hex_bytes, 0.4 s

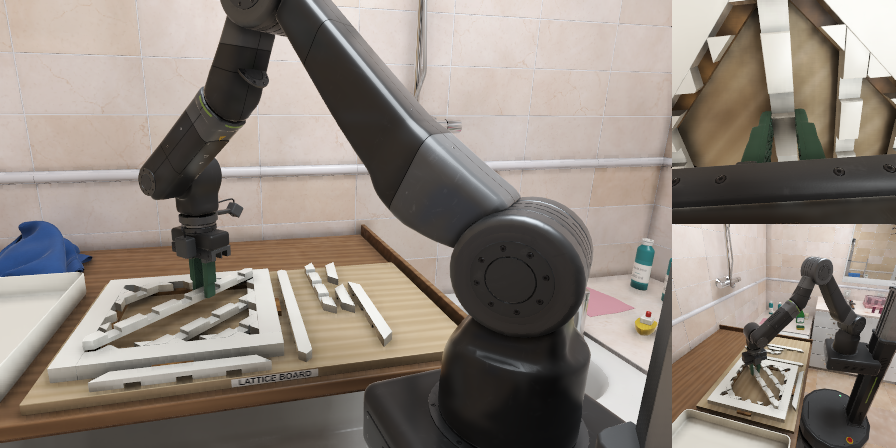R -256 341 779, 0 100 0, 85 0 -53, 21. Base. Camera 1201, 0 26 97, 100 -1 0

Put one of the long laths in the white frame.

810814843800800800FFF800800800
